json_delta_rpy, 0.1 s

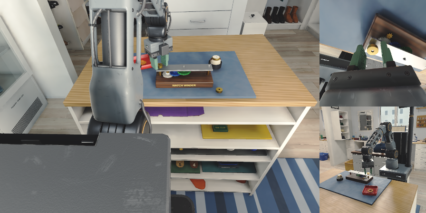R 479 -57 94, 0 0 -100, 58 -81 0, 37. Base. Camera -208 -115 503, 73 7 -68, 5 -100 -5

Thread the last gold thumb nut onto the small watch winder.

{"arm": {"position": {"x": -2.4, "y": -7.7, "z": 9.6}, "rotation": {"roll": 0.0, "pitch": -0.1, "yaw": 5.0}}}
